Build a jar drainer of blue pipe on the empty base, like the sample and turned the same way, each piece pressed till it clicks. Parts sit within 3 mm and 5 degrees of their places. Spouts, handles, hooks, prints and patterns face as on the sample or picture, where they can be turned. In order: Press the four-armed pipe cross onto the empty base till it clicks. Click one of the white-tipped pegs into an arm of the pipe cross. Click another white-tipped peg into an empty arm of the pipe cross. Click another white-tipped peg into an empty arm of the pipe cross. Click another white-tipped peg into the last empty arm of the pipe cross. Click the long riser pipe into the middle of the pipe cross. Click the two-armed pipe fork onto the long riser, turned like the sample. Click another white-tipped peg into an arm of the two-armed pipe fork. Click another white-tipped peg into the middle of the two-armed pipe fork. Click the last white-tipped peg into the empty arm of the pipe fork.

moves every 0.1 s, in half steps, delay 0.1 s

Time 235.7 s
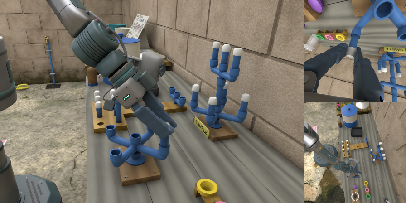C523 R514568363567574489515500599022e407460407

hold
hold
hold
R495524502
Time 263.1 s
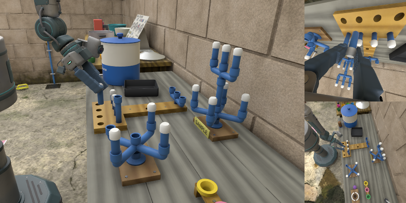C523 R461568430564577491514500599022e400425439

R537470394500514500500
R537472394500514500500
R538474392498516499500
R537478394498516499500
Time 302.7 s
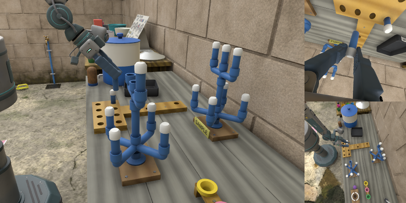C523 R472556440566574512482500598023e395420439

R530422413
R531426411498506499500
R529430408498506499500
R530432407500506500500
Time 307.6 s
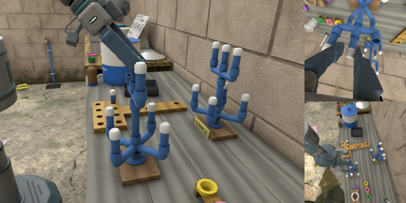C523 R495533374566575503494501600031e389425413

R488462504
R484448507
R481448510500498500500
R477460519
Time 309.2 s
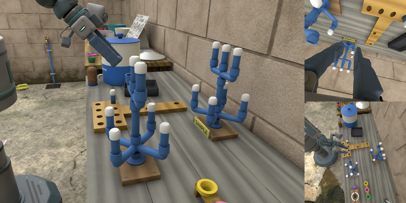C523 R475542420565575511482501598031e385413431

R463560595502492501500
R465560596502492501500
R465562596500492500500
R465562594500490500500
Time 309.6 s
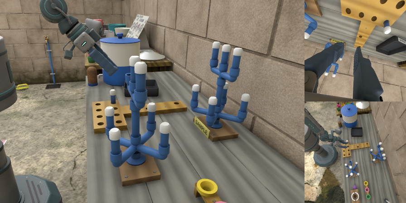C523 R467556441564575515476500597031e395419440

R466562592500492500500
R471560585502492501500
R475558574502494501500
R484546552502494501500
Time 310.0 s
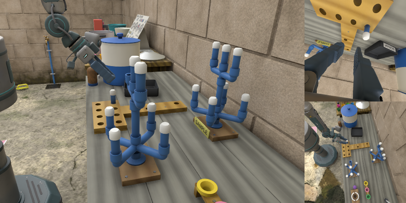C523 R462568458563576518472501596031e402425448

R489532532
R497516514
R496504505
hold
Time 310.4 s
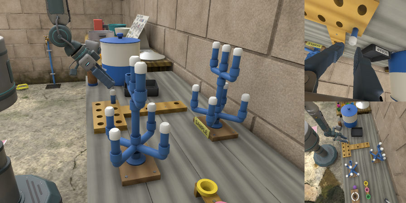C523 R460575465562576520469500595031e407432452

hold
R504512501
R510526502
R512538503
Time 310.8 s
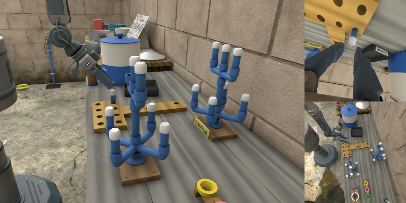C523 R460576465562576520469500595031e408433452

R512538503
R510534502
R506524500498500499500
R503510499
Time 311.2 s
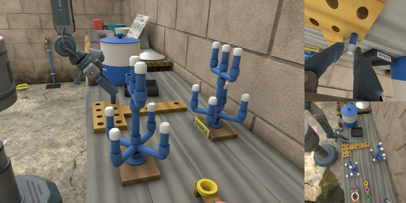C523 R463585466562576520469500595031e413442453

R498502499
hold
R497498501500500500469
hold
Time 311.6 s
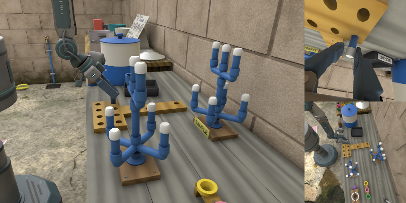C523 R463586466562576520469501595031e413443453

hold
R498496499
hold
hold
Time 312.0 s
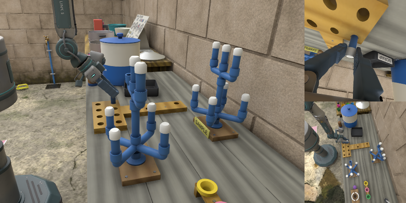C523 R463586466562576520469500595023e413443453

R497488501
R497474501
R498458495
R501450486
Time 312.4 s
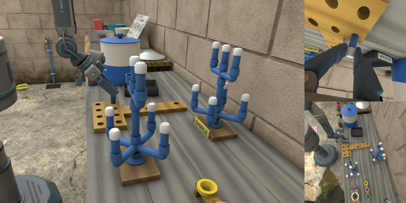C523 R463584466562576520469500595023e412441453

R511442468501502498500
R518434449500504500500
R523426431500506500500
R524422423500506500500
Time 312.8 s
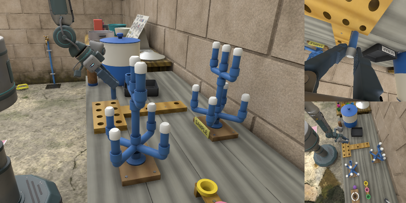C523 R466573460563576519470500596023e406431449

R525424420500508500500
R528426418500508500500
R530428417500506500500
R528428417498506499500
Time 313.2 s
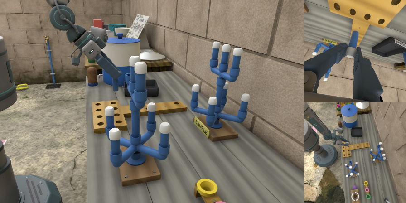C523 R472557442563576516475500597023e394419438

R527428414498506499500
R527430414500508500500
R529430415500508500500
R529432415500506500500
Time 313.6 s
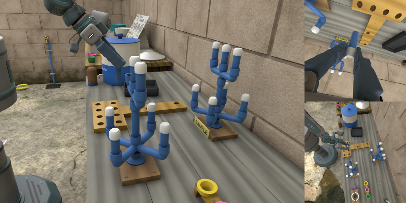C523 R478543424564576513480500598023e387414432

R530432413498506499500
R528436412498506499500
R528438412500506500500
R527444414500506500500
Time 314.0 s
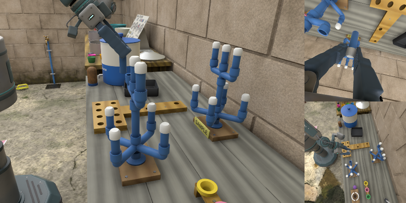C523 R485530406564576510484500599023e383412427

R526458422500506500500
R520474437498506499500
R513492456
R506506472
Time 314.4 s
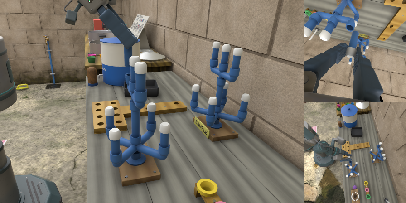C523 R490523392564576508487500599023e383414423

R503510486501502498500
hold
hold
hold
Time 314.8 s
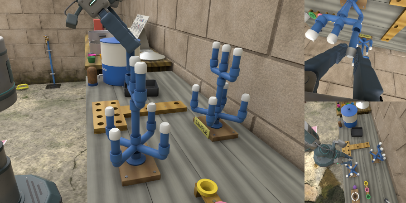C523 R491525388565576507489500599023e384416420

hold
R496504500
R496510500502500501500
R496512500
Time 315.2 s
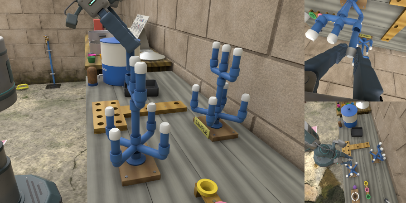C523 R491526389565576507489500599023e385417420

R497508501
R497508501
R497512501
R497518501
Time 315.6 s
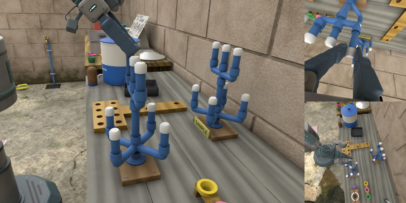C523 R491528389565576508489499599023e386418419

R496522500
R496524500
R496528500
R496532500
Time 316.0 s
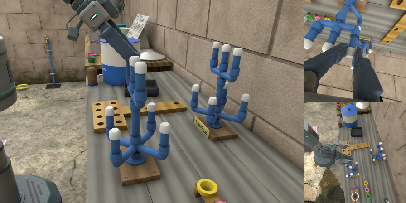C523 R491532389565576508489499599023e387419419

R497538501
R498538499
hold
hold
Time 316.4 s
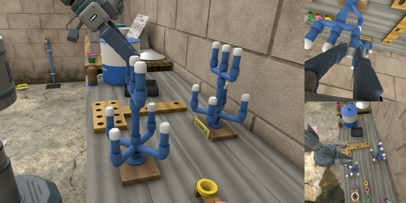C523 R491532389566575507488501599022e388420419

R497526501
R497516501
R497508501
R497500501503500503510
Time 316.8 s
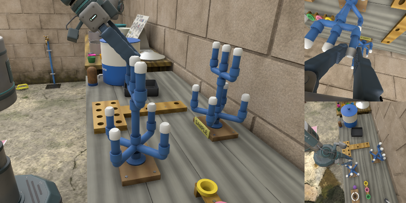C523 R491532388566575507488501599022e387420419

R495500502503500503509
R496498500
hold
R496494500
